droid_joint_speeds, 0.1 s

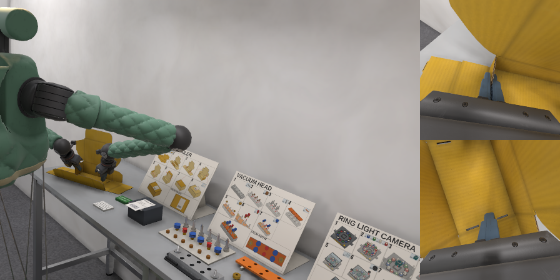R joints 72 38 -107 112 48 -47 3, 663 -9 880, 27 38 -89, 96 -9 25, 0. L joints 70 48 -110 119 14 -68 99, 690 189 886, 66 2 -75, 4 -100 0, 2. Torso joints 851. Base. Camera -1048 -1396 1704, 88 40 -25, 43 -89 11

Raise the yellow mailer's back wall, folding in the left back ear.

[-0.25, 0.56, 0.22, 0.12, -0.64, 0.49, 0.21, 1.00, 0.00, 0.01, 0.00, 0.01, 0.00, 0.01, 0.00, 1.00, -0.004, 0.001, 0.000, 0.01]
